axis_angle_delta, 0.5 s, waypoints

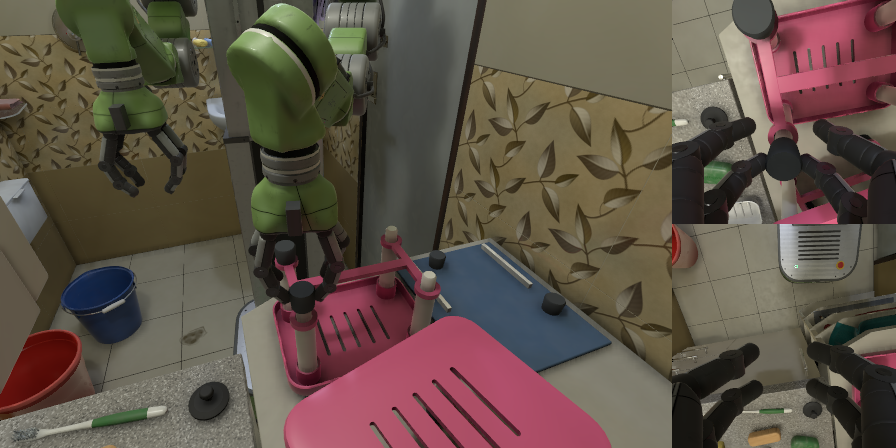R 335 -204 232, 0 0 -100, 0 100 0, 39, tips 18 -28 147, 18 27 146, -18 27 146, -18 -27 146. L 566 16 184, 0 0 -100, 9 100 0, 48, tips 18 32 147, 18 -32 147, -18 -20 150, -18 21 150. Base. Camera 901 2 487, -82 15 -55, 18 98 -1

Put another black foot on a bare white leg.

right position: 0.0 0.0 0.0; gripper: 4.0; thumb: 0.0 0.0 0.0; index: 0.0 0.1 0.0; middle: 0.0 0.1 0.0; ring: 0.0 -0.1 0.0
left position: 0.0 0.0 -1.8; rotation: -0.64 -0.75 0.13 0.1; gripper: 4.7; index: 0.0 0.0 0.0; middle: 0.0 1.7 -0.5; ring: 0.0 -1.7 -0.5
